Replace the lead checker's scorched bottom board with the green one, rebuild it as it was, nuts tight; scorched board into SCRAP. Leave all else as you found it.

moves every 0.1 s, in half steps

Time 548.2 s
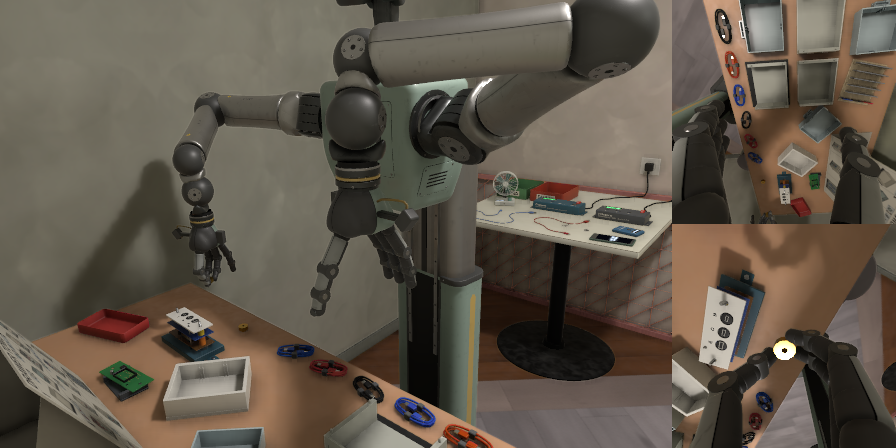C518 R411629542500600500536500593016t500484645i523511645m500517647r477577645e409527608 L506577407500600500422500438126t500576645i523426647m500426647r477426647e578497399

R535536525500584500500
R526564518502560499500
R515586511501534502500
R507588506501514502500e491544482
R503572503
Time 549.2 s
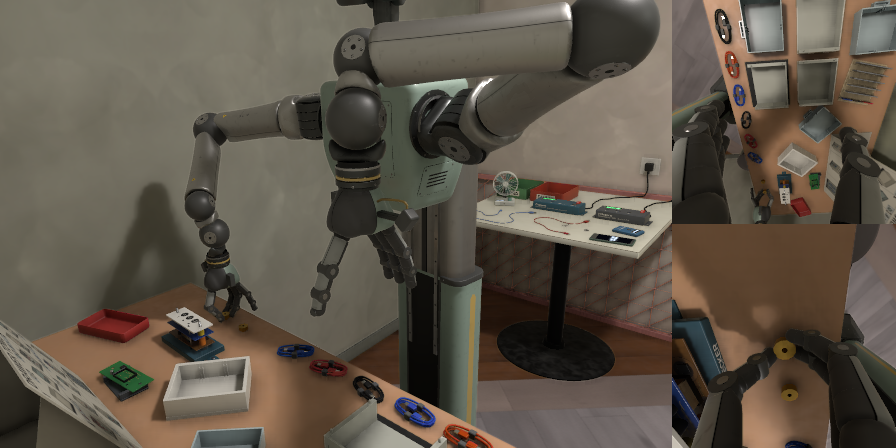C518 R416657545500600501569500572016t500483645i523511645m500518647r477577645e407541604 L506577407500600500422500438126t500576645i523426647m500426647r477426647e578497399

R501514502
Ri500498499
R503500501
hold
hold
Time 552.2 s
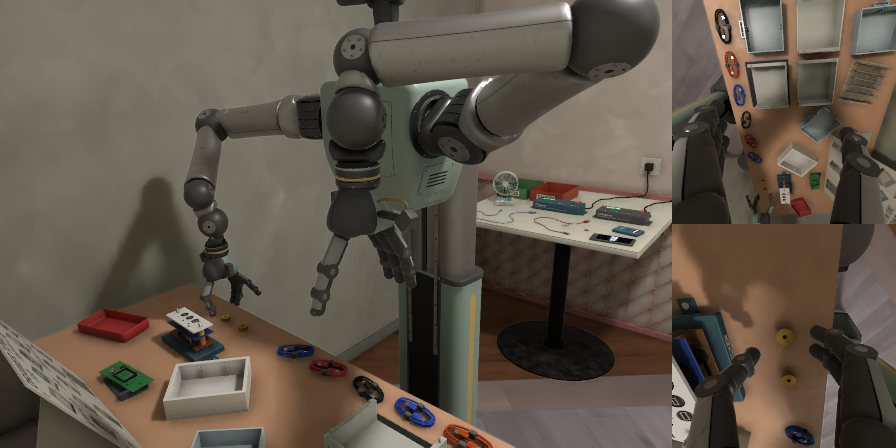C518 R415650545500600501569500572069t500457649i523545651m500544650r477592637e408538606 L506577407500600500422500438126t500576645i523426647m500426647r477426647e578497399

Rt500465498i500532497m500536497r500478512
Rt500476496i500522495
Rt500485496i500510497
hold
hold
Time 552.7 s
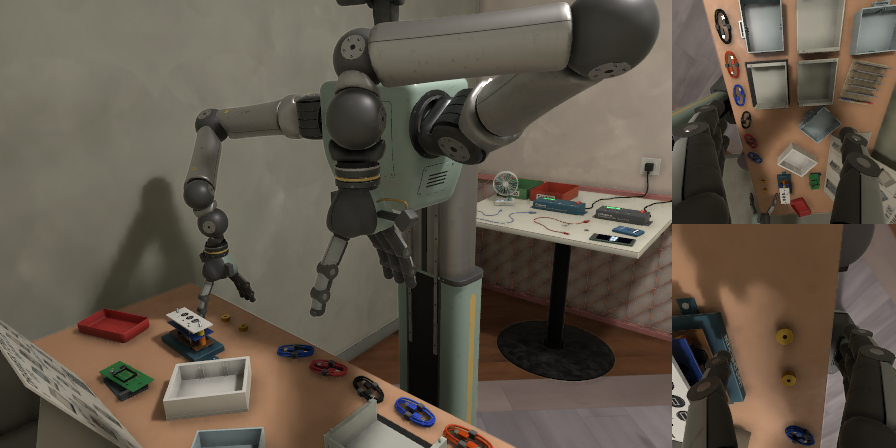C518 R415650545500600501569500572126t500426646i523574647m500573647r477574646e408538606 L506577407500600500422500438126t500576645i523426647m500426647r477426647e578497399

R502476499t500501499i500496500m500497500r500496500
R502448499t500506499i500492500m500493500r500493500
R499422496t500509500i500490500m500491500r500490500e504468516
R492412486t500510500i500490500m500490500r500490500e499464503
R480424458t500509500i500490500m500490500r500490500e487468471
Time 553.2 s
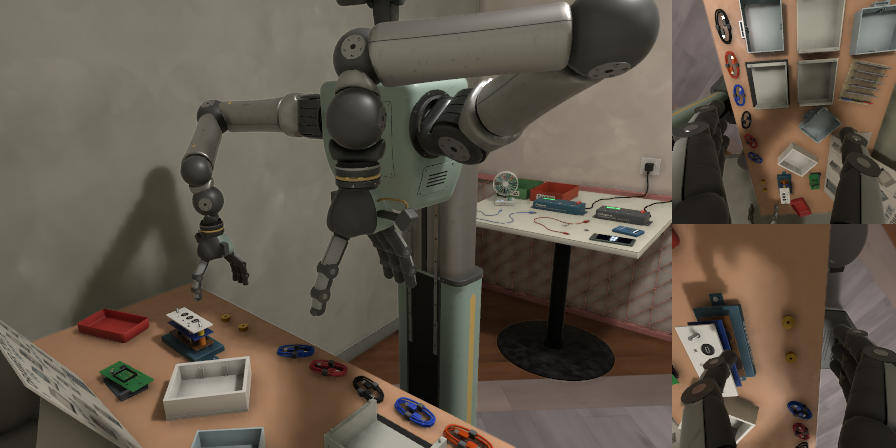C518 R415635543499600500569500572112t500434645i523563647m500564647r477563647e409532609 L506577407500600500422500438126t500576645i523426647m500426647r477426647e578497399

R465450432501500497500t500508500i500489500m500490500r500489500e471470436
R455476417503500497500t500506500i500489500m500490500r500489500
R453496411t500506500i500489500m500490500r500488500
R457514416502500499500t500507500i500489500m500490500r500489500
R465528430t500508500i500490500m500489500r500490500
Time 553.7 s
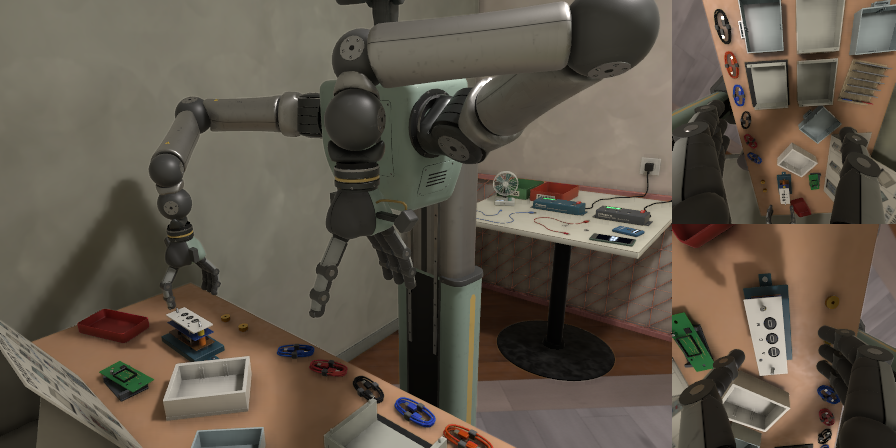C518 R402631520502600503569497572085t500445646i523545647m500547647r477545647e402529587 L506578407500600500422500438126t500576645i523426647m500426647r477426647e578497399

R478540459500500500500t500509499i500496500m500496500r500495500
R494546490t500509499i500497500m500496500r500496500
R501546502t500510500m500497500
R501542504t500499500i500498500m500498500r500498500
R501524502t500503500i500495499m500495499r500496499
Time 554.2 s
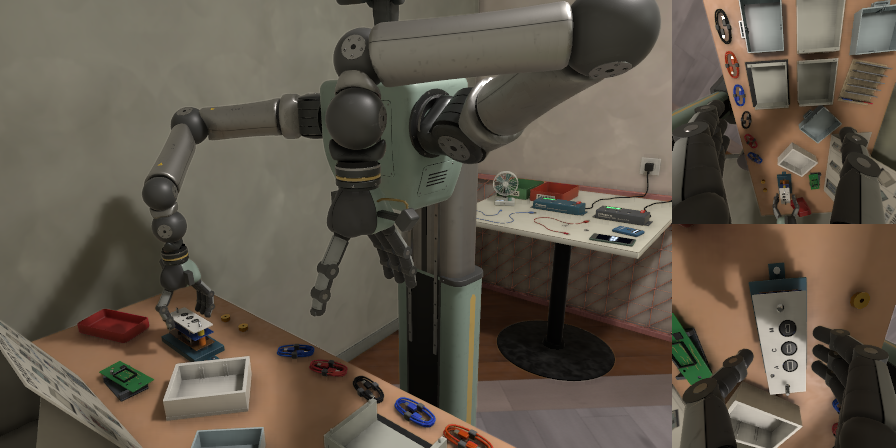C518 R400642517502600503569497572070t500454645i523541647m500541647r477540647e400535579 L506577407500600500422500438126t500576645i523426647m500426647r477426647e578497399

Rt500500499i500499500m500499500r500499500
Rt500504500r500501500
Rt500501500i500501500m500500499r500501500
Rt500501500i500501500m500500499r500501500
R503498503t500501500i500500499
R505498502t500503500i500501500m500501500
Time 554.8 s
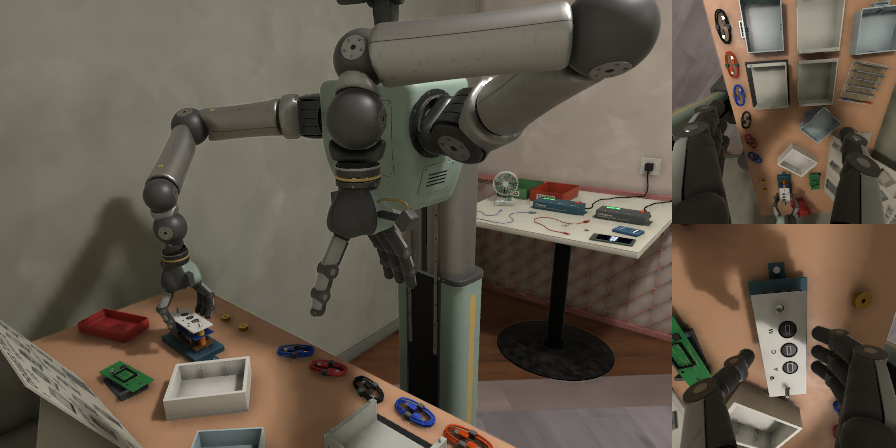C518 R401642517502600502569497572066t500456645i523540646m500540646r477540646e400535579 L506577407500600500422500438126t500576645i523426647m500426647r477426647e578497399

hold
Rt500502500
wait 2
Rt500503500i500496500m500496500r500497500
Rt500507500i500493500m500493500r500493500
Rt500510500i500490500m500490500r500490500
Rt500505500i500495500m500495500r500495500
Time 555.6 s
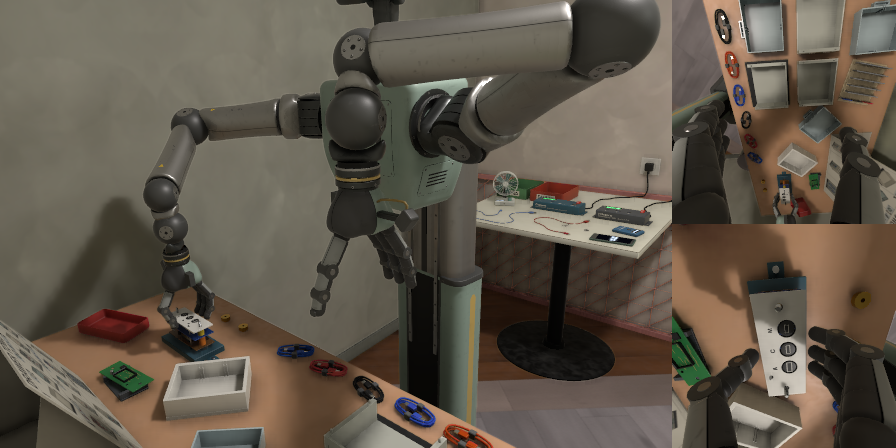C518 R401642516502600502569497572054t500463645i523535647m500534646r477534647e400535579 L506577407500600500422500438126t500576645i523426647m500426647r477426647e578497399

Rt500505500i500495500m500495500r500495500
Rt500502500i500499500m500500501r500499500
Rt500505499i500498500m500498500r500498500
Rt500506499
R501494502t500507498i500497499m500497499r500497499
R501484502t500506499
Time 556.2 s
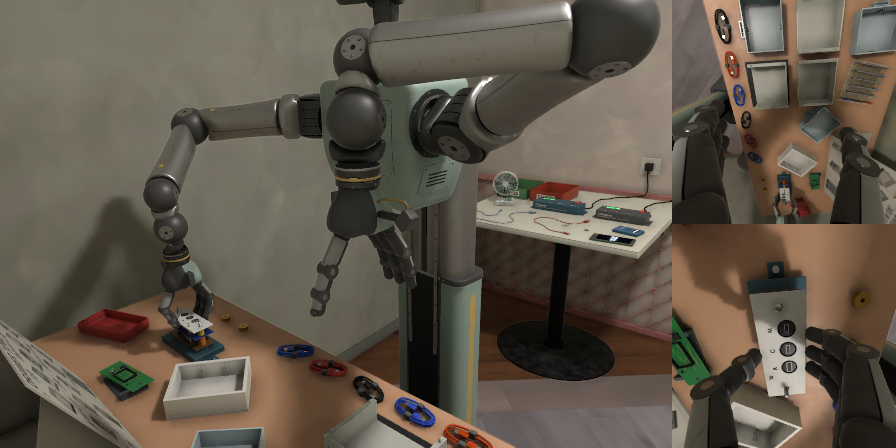C518 R401642517502600502569497572049t500465645i523532647m500532647r477532647e400535579 L506578407500600500422500438126t500576645i523426647m500426647r477426647e578497399

R501474502i500496499e499482503 Le496498501
R503472503m500497500
R503468503
R503464503
R517462517
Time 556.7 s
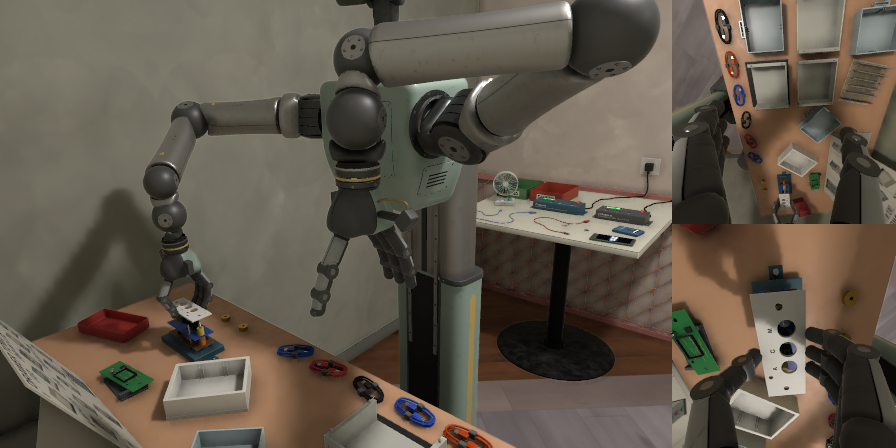C518 R401634517502600502569497572049t500465645i523532646m500532647r477532646e401531581 L506577407500600500422500438126t500576645i523426647m500426647r477426647e578497400

R539468541
R557476559
R566488571
R566508571499500498500e517506560
R564530567e515514550
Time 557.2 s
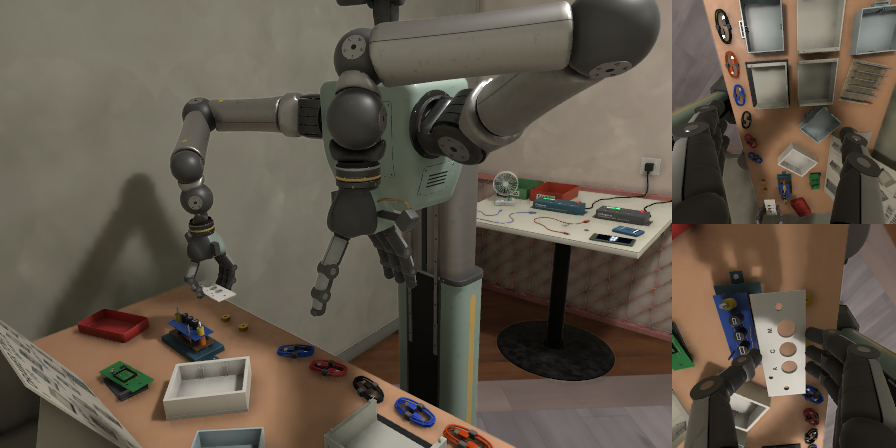C518 R414630530501600502569498572049t500465645i523532646m500532647r477532646e404530597 L506577407500600500422500438126t500576645i523426647m500426647r477426647e578497400

R550552552
R528576528
R511580511
R504562505
R503542501
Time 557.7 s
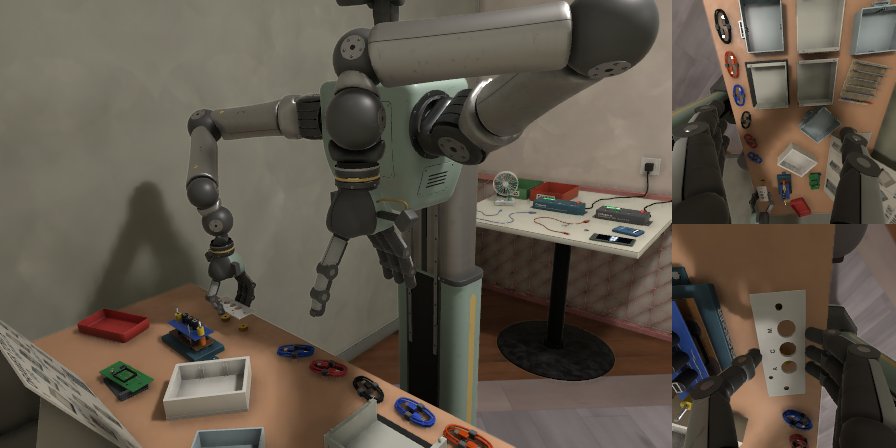C518 R422648539503600502569497572049t500465645i523532646m500532647r477532646e405538599 L506578407500600500422500438126t500576645i523426647m500426647r477426647e578497399

R503530501
R503524503
R501522504
R500520500
R500516500
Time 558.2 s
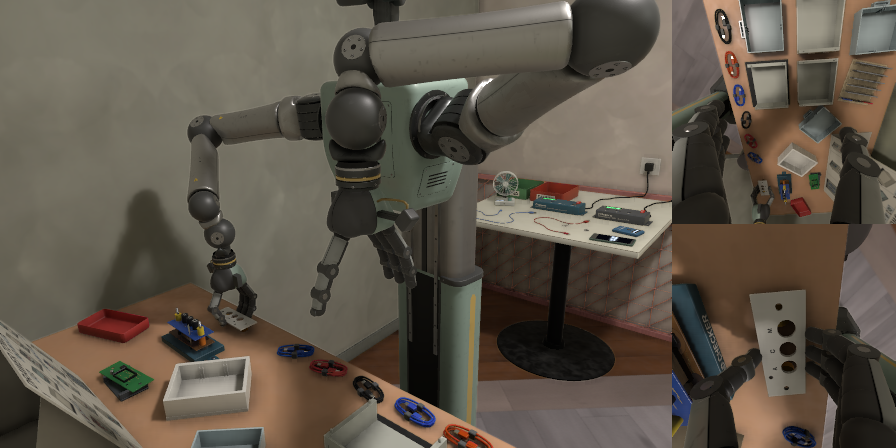C518 R422656539502600502569497572049t500465645i523532646m500532647r477532646e405542597 L506577407500600500422500438126t500576645i523426647m500426647r477426647e578497400

R503510501
R501504502
hold
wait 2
Rt500503500i500499500m500498500r500498500
Rt500499500i500500501m500500501r500499500
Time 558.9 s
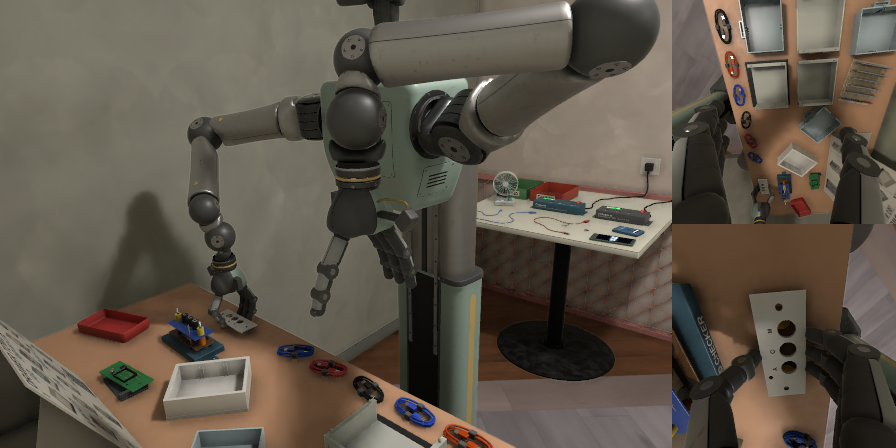C518 R422657539502600502569497572050t500464645i523533647m500533647r477532646e405543597 L506578407500600500422500438126t500576645i523426647m500426647r477426647e578497400

Ri500501500m500501500r500501500
Rt500499500r500501500
Rt500499500i500501500m500501500r500502500
Rt500499500i500502500m500502500r500502500
Rt500495500i500504500m500505500r500504500
Rt500496500i500504500r500504500
Rt500497500
Ri500502500
R502494499
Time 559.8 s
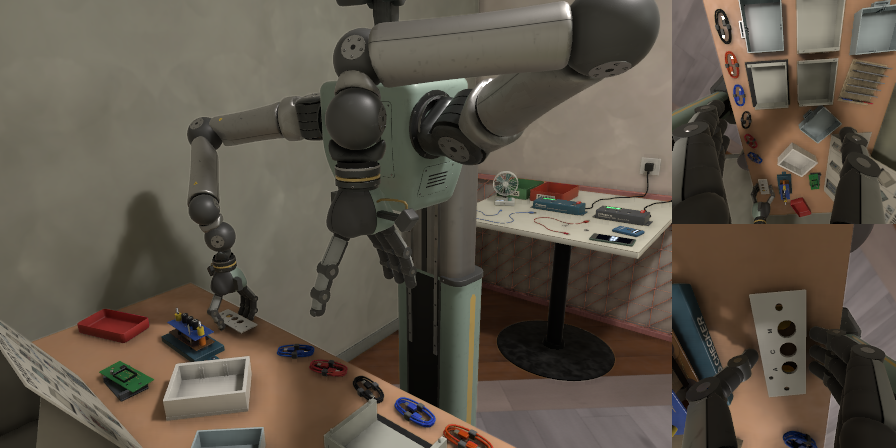C518 R422657539502600502569497572059t500460645i523537647m500538647r477537646e405543597 L506577407500600500422500438126t500576645i523426647m500426647r477426647e578497400

R502484499e497486497
R503476501
R503476501
R501482502
hold
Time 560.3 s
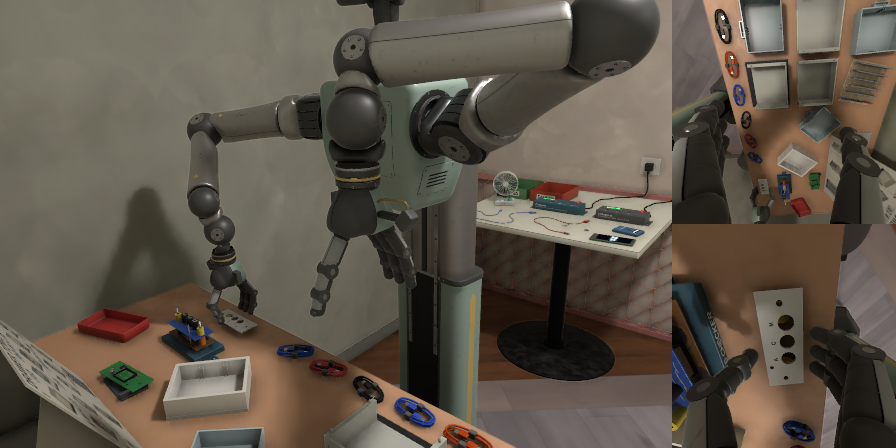C518 R422652539502600502569497572060t500460645i523538647m500538647r477537646e405540597 L506578407500600500422500438126t500576645i523426647m500426647r477426647e578497399

hold
hold
R502476499t500504500i500496500m500496500r500497500
R502448499t500507500i500493500m500493500r500493500
R500422500t500510500i500490500m500490500r500490500
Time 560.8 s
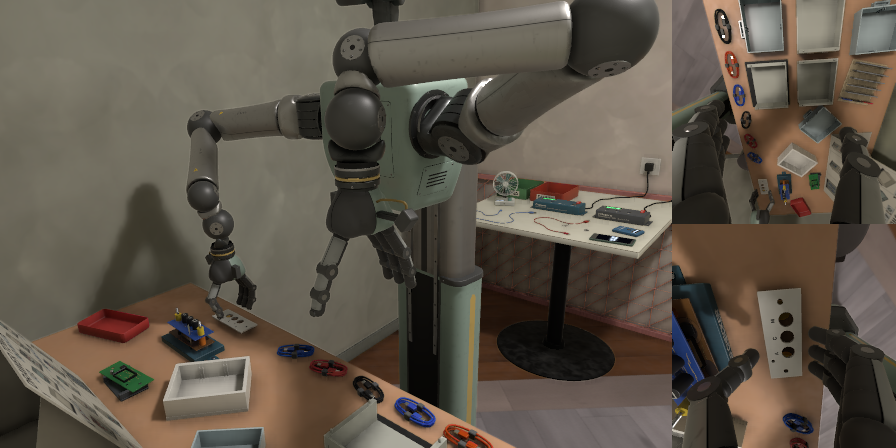C518 R422647539502600502569497572055t500463645i523535647m500535647r477535646e405538599 L506578407500600500422500438126t500576645i523426647m500426647r477426647e578497399

R495410498500496500500t500512500i500489500m500489500r500489500
R474414489500484500500t500502500i500499500m500499500r500499500
R451432478502470499500t500505499i500497499m500497499r500498500
R428462468502458499500t500502500i500497500m500497500r500498500e489468466
R413486463502450499500t500505500i500495500m500495500r500495500e486480452
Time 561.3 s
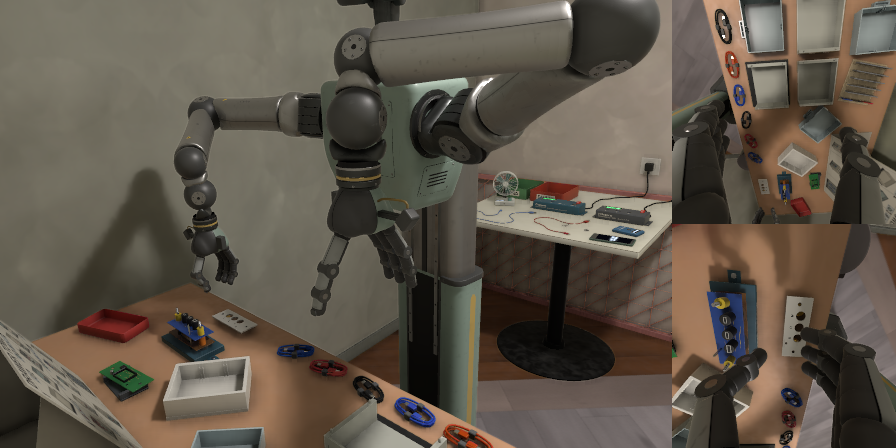C518 R412628535502600503553497585038t500471645i523527646m500527646r477527646e405528600 L506577407500600500422500438126t500576645i523426647m500426647r477426647e578497399

R408498461502446499500t500505500i500496500m500496500e484490448
R413504463502448499500t500502500i500499500m500499500r500499500e485492444
R431524471502458499500t500505499i500497500m500497500r500498500
R455546483501472502500t500501500i500501500m500499500r500501500
R480552493501486502500t500503500i500498500m500498500r500499500
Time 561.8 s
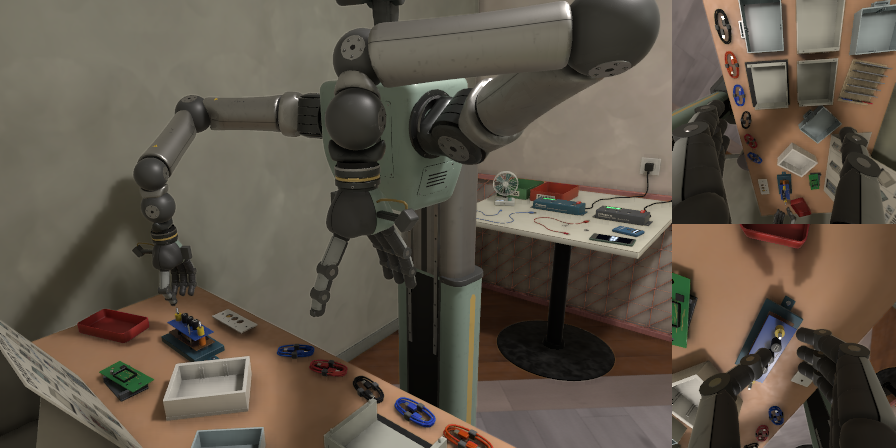C518 R392632526502600506516494598029t500476645i523523647m500523647r477523646e401528587 L506578407500600500422500438126t500576645i523426647m500426647r477426647e578497399

R496548500t500500501i500499500m500499500r500499500
R501544504i500499500m500500499
R503538503498500501500t500499500m500501500
R503522501m500501500
hold
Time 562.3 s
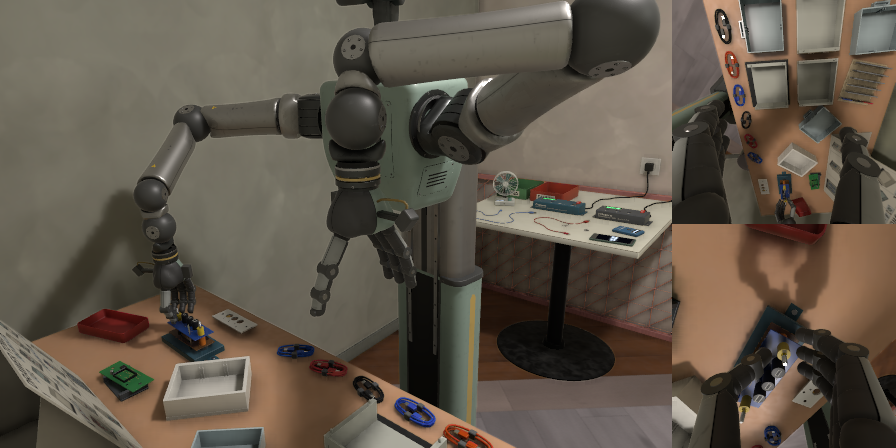C518 R391644526501600506512494599028t500476645i523522646m500522646r477523646e401533583 L506577407500600500422500438126t500576645i523426647m500426647r477426647e578497399

hold
hold
Rt500504500i500497500m500497500r500497500
Rt500507500i500493500m500494500r500494500
Rt500507500i500495500m500490500r500491500
Ri500495500m500495500r500496500
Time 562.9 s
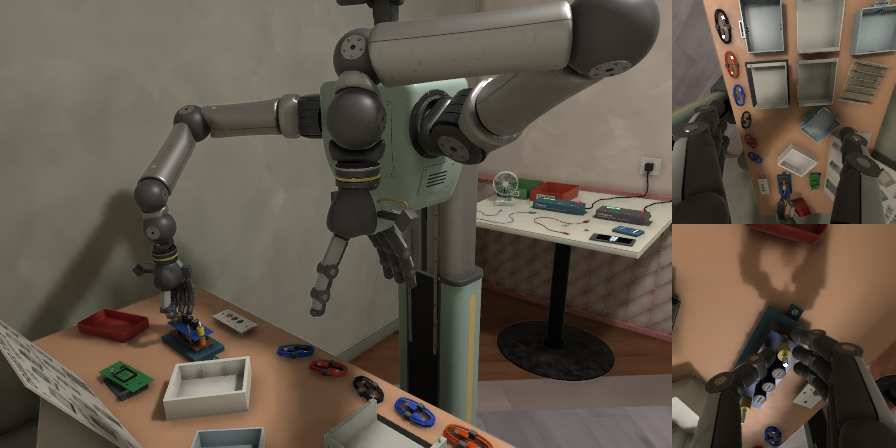C518 R391644525501600505513495599016t500482645i523517646m500516647r477516646e401534583 L506577407500600500422500438126t500576645i523426647m500426647r477426647e578497399

Rt500505500i500495500m500495500r500496500
Rt500501500i500499500m500499500r500499500
Rt500504498i500498499m500497499r500498499
Rt500507497i500498499m500496498r500497499
R503490501
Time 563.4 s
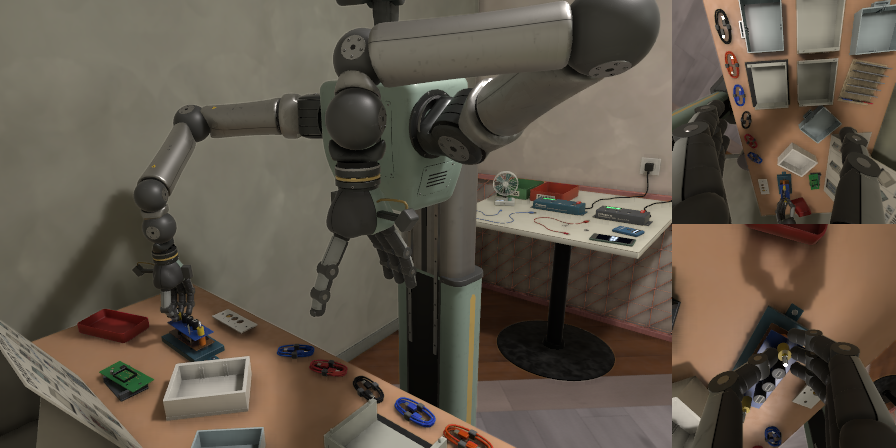C518 R391644525501600505513495599011t500486644i523513646m500514646r477513646e401534583 L506578407500600500422500438126t500576645i523426647m500426647r477426647e578497399

R503472501m500495498
R501456502
R501450502t500504499i500499500r500499500
R504446509
R505440518500498500500
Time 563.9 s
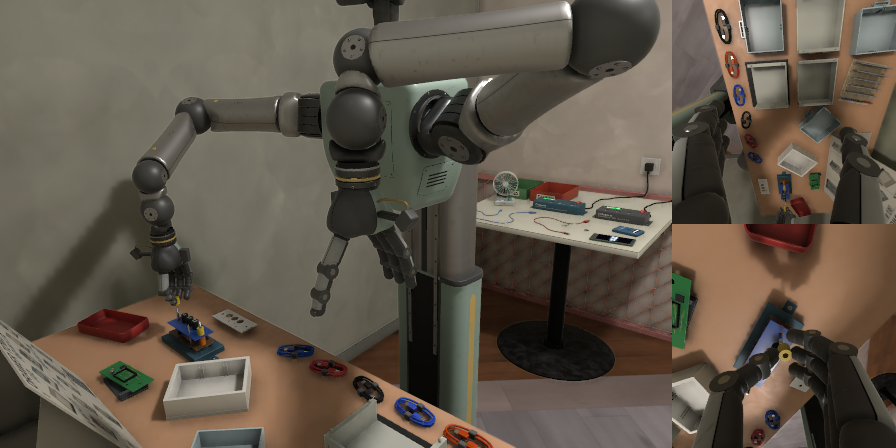C518 R391631527501600505512495599011t500486644i523512646m500515646r477512645e402529587 L506578407500600500422500438126t500576645i523426647m500426647r477426647e578497399

R508448542500494500500i500499500m500494499r500499500
R513470579500490500500t500505499
R518488602500488500500m500493498
R518498609500488500500i500499500r500499500
R517512601500488500500t500505498m500492497
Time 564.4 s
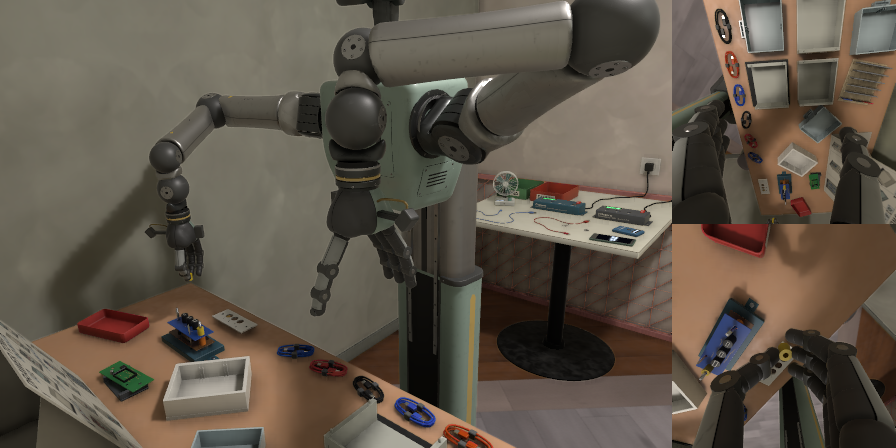C518 R394626550499600505503495600010t500487644i523511646m500515647r477510645e409528609 L506577408500600500422500438126t500576645i523426647m500426647r477426647e578497399

R515536589502490499500i500499500r500499500
R512564564502492499500r500499500
R507586534
R503592514
R503580501
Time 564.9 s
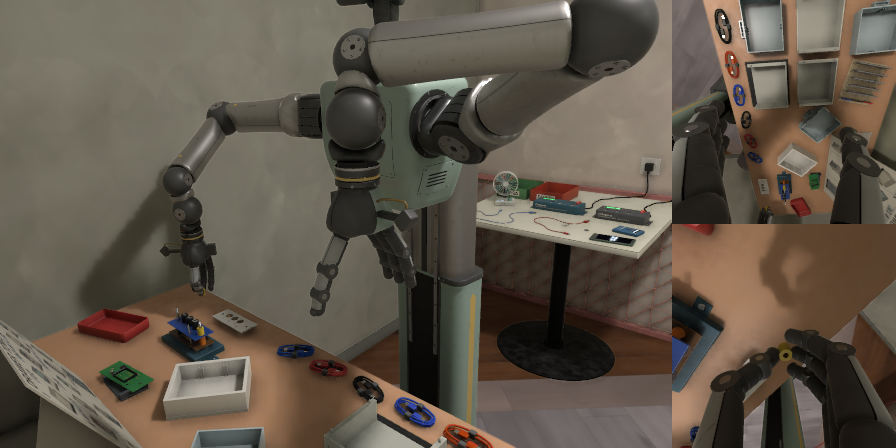C518 R396644561500600506498494600010t500487644i523510646m500515647r477510645e414534617 L506577407500600500422500438126t500576645i523426647m500426647r477426647e578497399

R503566501
R503550503
R503536501
R503524501e497516493
R502512499e499512498
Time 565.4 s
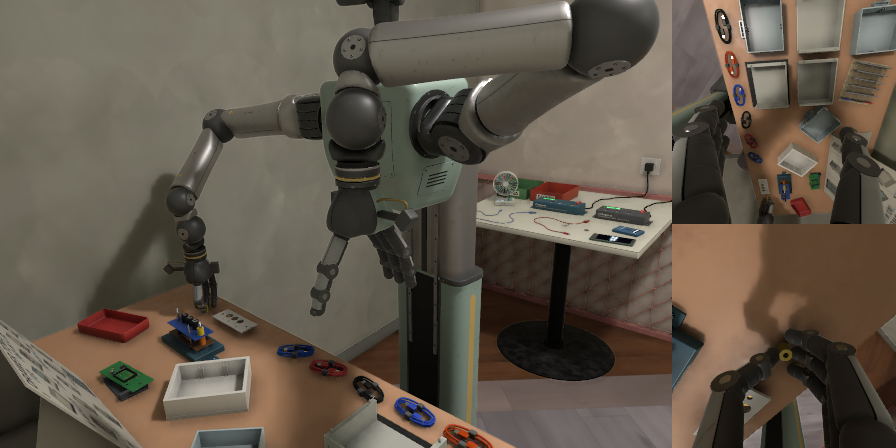C518 R396658561500600506498494600010t500487644i523510646m500515647r477509645e411539613 L506577407500600500422500438126t500576645i523426647m500426647r477426647e578497399

Re500506500
hold
hold
Rt500504499m500493498
Rt500501500m500498500
Rt500499500m500501500
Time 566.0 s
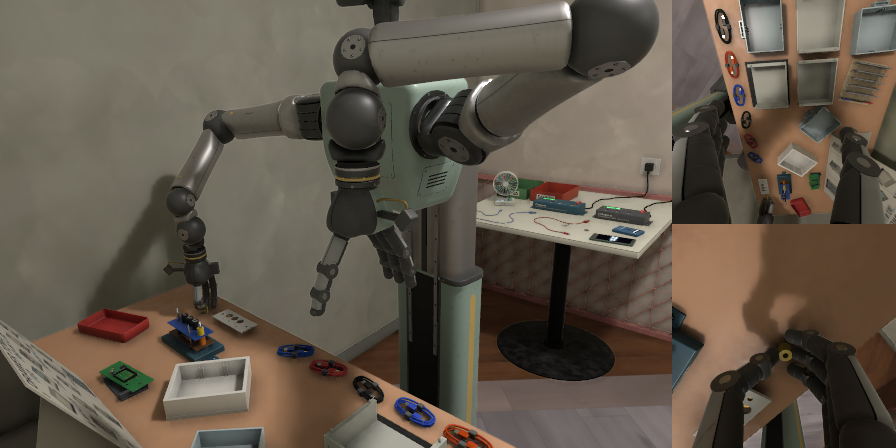C518 R396658561500600505498495600011t500486645i523510646m500515647r477509645e412540613 L506577407500600500422500438126t500576645i523426647m500426647r477426647e578497400

Ri500501500r500501500
Rt500499500i500502500m500501500r500502500
Rt500499500m500501500
Rt500497500i500504500m500503500r500504500
Rt500493500i500508501m500506500r500508501
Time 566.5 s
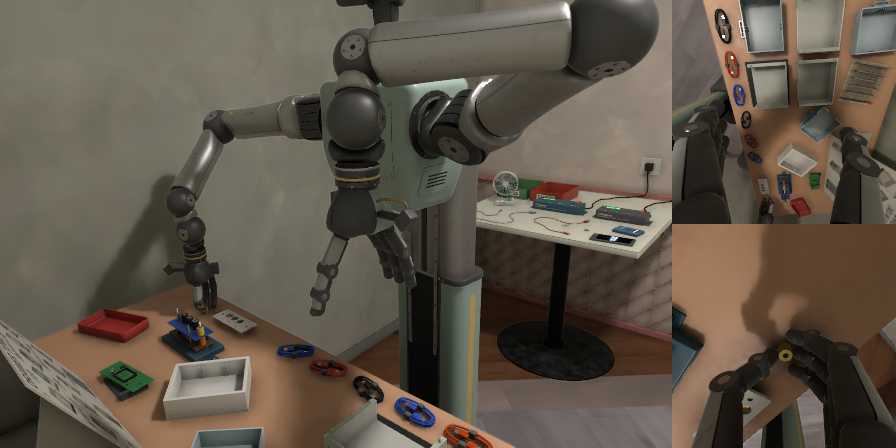C518 R396658561500600505498495600015t500485645i523512646m500517647r477512645e412540613 L506577407500600500422500438126t500576645i523426647m500426647r477426647e578497400

Rt500492500i500509501r500510501
Ri500507501
Rt500496500i500505500
Rr500502500
R503496501m500500499
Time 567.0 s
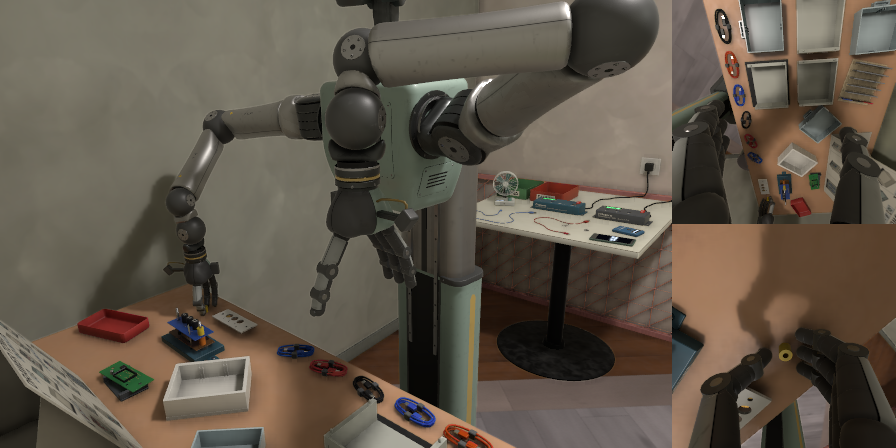C518 R396658561500600505498495600028t500477645i523522646m500522647r477521646e412540613 L506577407500600500422500438126t500576645i523426647m500426647r477426647e578497400

R503482501r500501500
R500462500
R500444500
R503430501
R504414499
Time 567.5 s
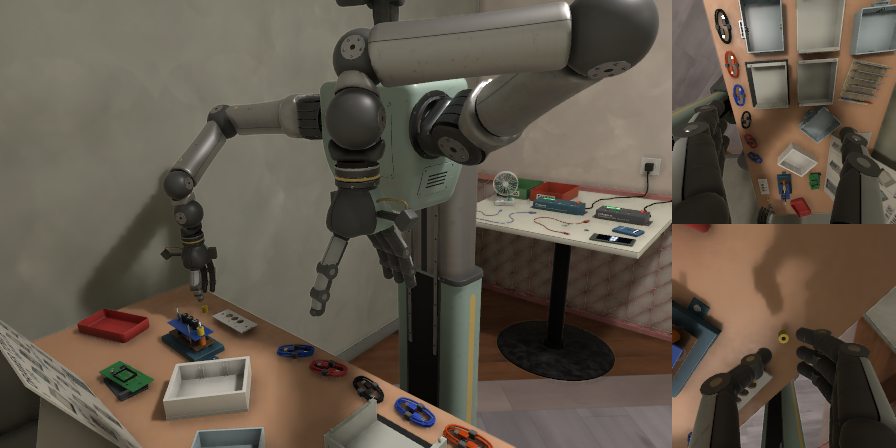C518 R396645561499600505498495600028t500476645i523522646m500522646r477522646e414537618 L506577407500600500422500438126t500576645i523426647m500426647r477426647e578497400

R503408492500504500500
R507414469500516500500
R515432445500530500500
R521460421500542500500e463480437
R524484405500550500500e454484415
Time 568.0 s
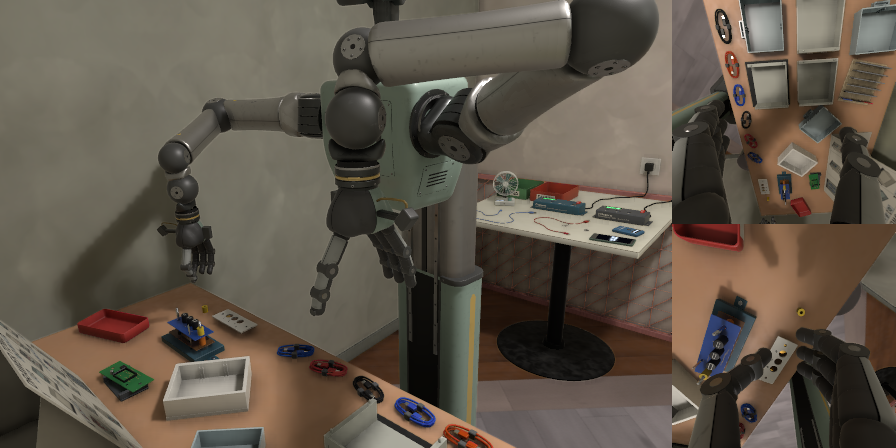C518 R399627550500600504519496598028t500476645i523522646m500522646r477522646e412531614 L506577407500600500422500438126t500576645i523426647m500426647r477426647e578497399

R527498402500552500500e455482406
R527500404500554500500e461484404
R526496406500554500500e469492403
R528500406499554498500e474490405
R526502406500554500500e481490400
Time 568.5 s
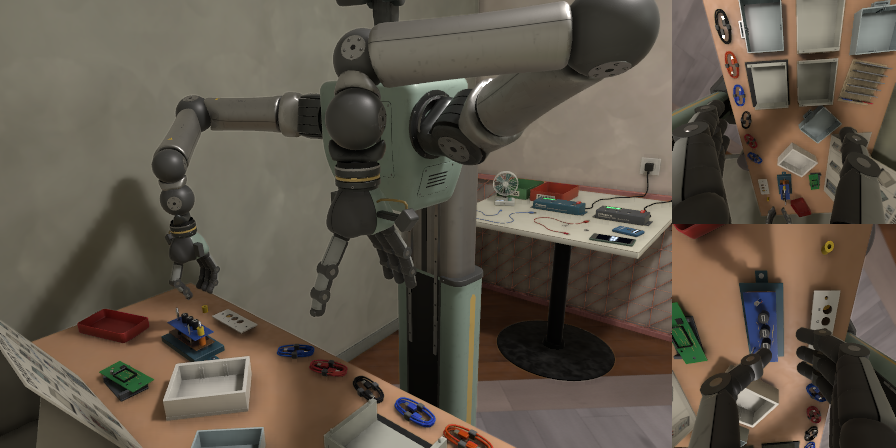C518 R406627523503600504563495577028t500476645i523522646m500522646r477522646e402528588 L506578407500600500422500438126t500576645i523426647m500426647r477426647e578497400

R525506409500552500500e487494404
R520526428500540500500e492516424
R512550454500526500500e496532444
R508554482498512501500
R504546499
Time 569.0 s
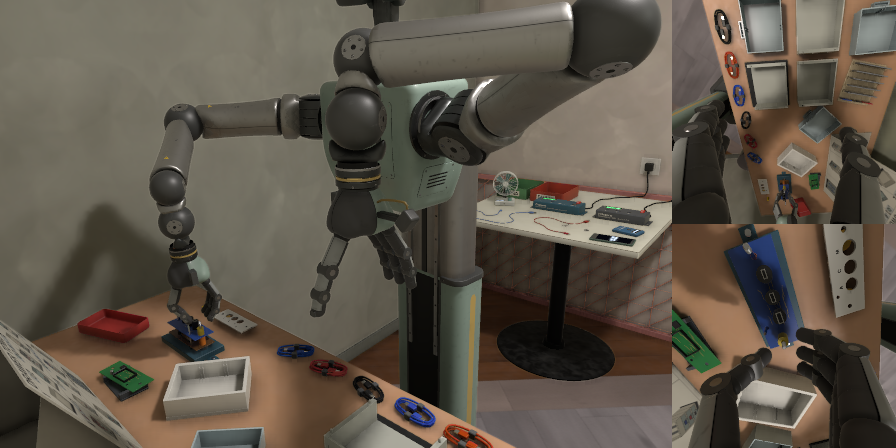C518 R410637507504600503584495554028t500476645i523522646m500522646r477522646e400532570 L506578407500600500422500438126t500576645i523426647m500426647r477426647e578497400

R500544504
R501540504
R501522502500500500500e501522497
R501506502
hold
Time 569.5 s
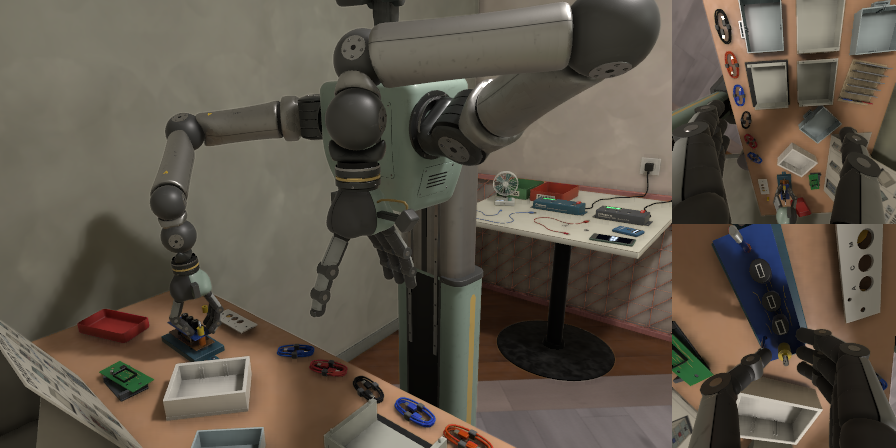C518 R410644507505600503584494554028t500476645i523522646m500522646r477522646e400537569 L506578407500600500422500438126t500576645i523426647m500426647r477426647e578497400

hold
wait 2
Rt500503500i500497500m500497500r500497500
Rt500507500i500494500m500494500r500494500
Rt500505500i500491500m500491500r500490500
Rt500505500i500496500m500496500r500495500
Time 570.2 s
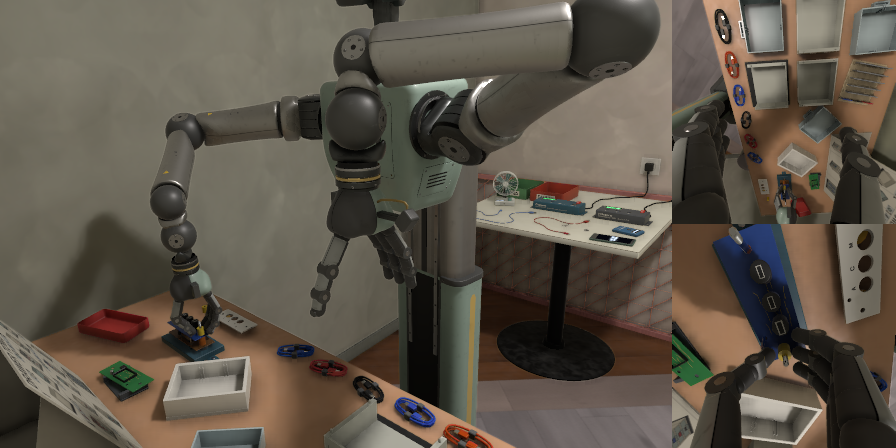C518 R410644507504600503584495554019t500481645i523518646m500517646r477517647e400537569 L506578407500600500422500438126t500576645i523426647m500426647r477426647e578497400

Rt500505500i500495500m500496500r500495500
Rm500496500
Rt500502499i500498500m500498500
Rt500505498i500498499m500497499r500498499
Rt500506497i500498499m500496498r500497499
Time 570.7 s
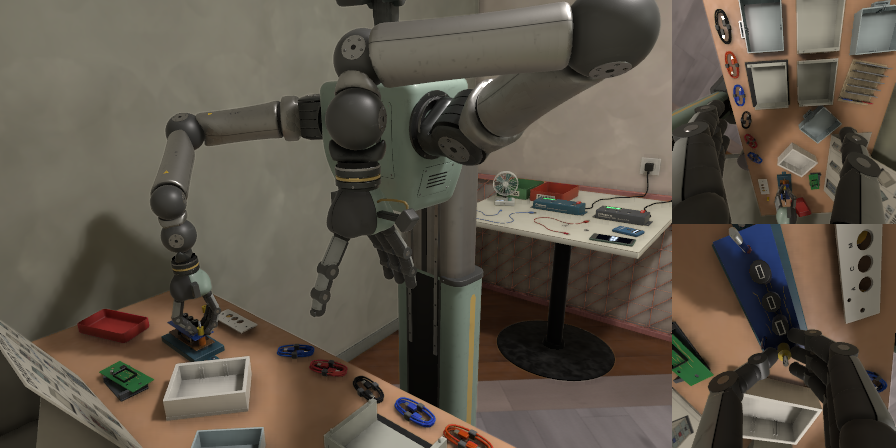C518 R410644507504600503584495554012t500485644i523513646m500515647r477512646e400537569 L506578407500600500422500438126t500576645i523426647m500426647r477426647e578497400

Rt500507498i500497499m500495498r500496499
R501488502t500505498m500494498
R503470501
R503456501m500493498
R501450502t500504499i500499500
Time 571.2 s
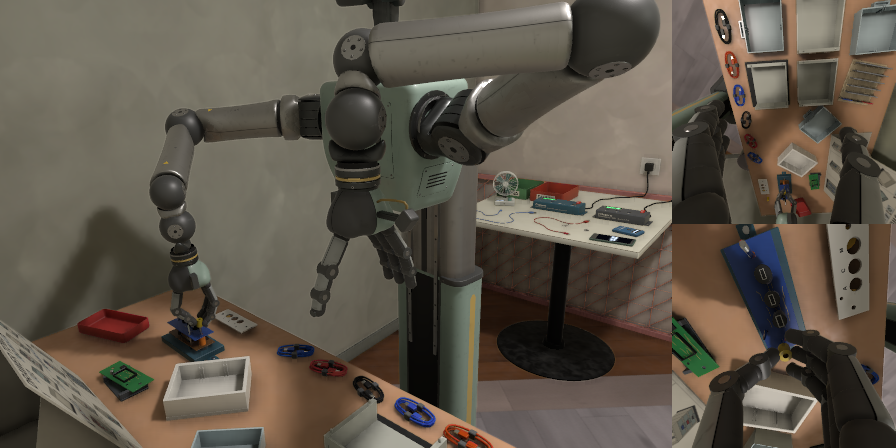C518 R410637507504600503584495554011t500487644i523510645m500515647r477508645e400535570 L506578407500600500422500438126t500576645i523426647m500426647r477426647e578497400

R508446505
R523436508500496500500e500452506
R546446519500490500500i500499500e502450506
R576468531500486500500e502474510
R597492542502482499500e500496504
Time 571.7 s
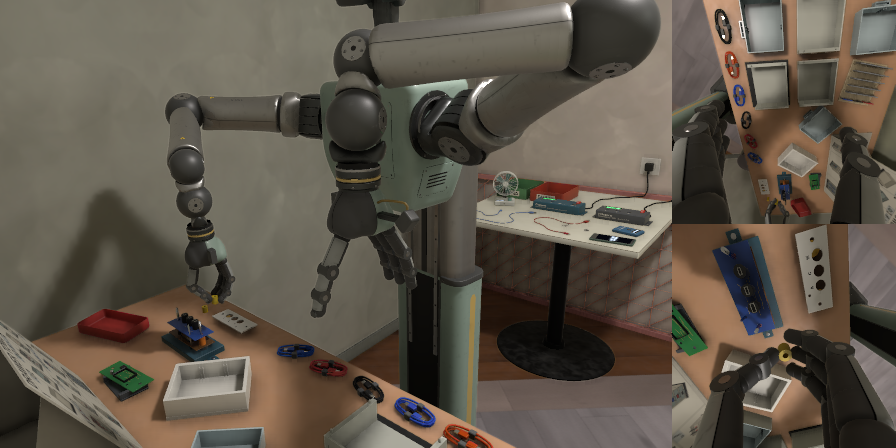C518 R423626512504600503580495560011t500486644i523509645m500515647r477508645e400526574 L506578407500600500422500438126t500576645i523426647m500426647r477426647e578497400

R602496542499480498500e500500500
R597510542499482498500
R592532539500482500500
R569558529500486500500
R536586516
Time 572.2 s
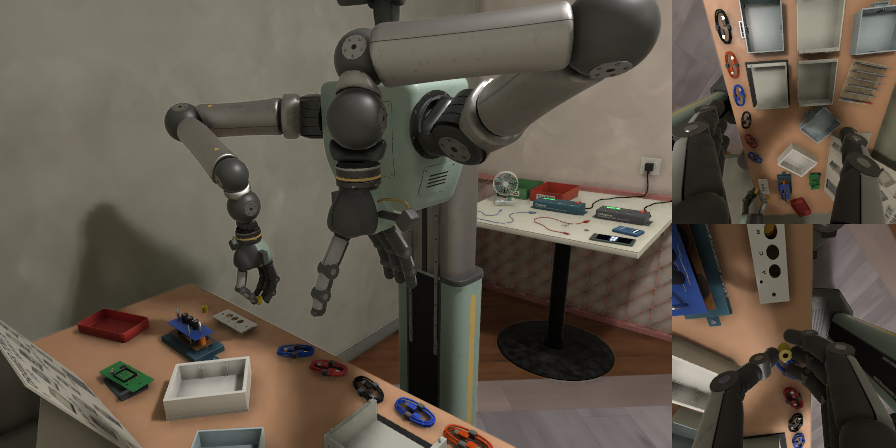C518 R445635521503600504569495572011t500486644i523509645m500515647r477508645e400531569 L506577407500600500422500438126t500576645i523426647m500426647r477426647e578497400

R512594508
R502588506
R501570504500498500500
R501554504
R501538502
